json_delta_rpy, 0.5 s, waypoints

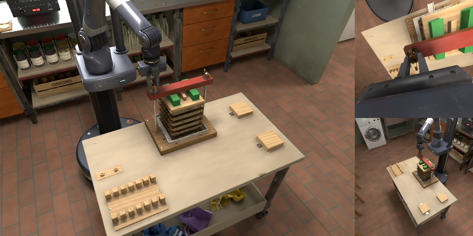R 455 163 348, 0 0 -100, 0 100 0, 22. Base. Camera 1335 -140 1055, -64 31 -70, 42 91 1

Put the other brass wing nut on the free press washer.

{"arm": {"position": {"x": 0.2, "y": 0.2, "z": -11.1}, "grip": 0.00}, "base": {"forward": 0.0, "left": 0.1, "turn_left": 0.0}}
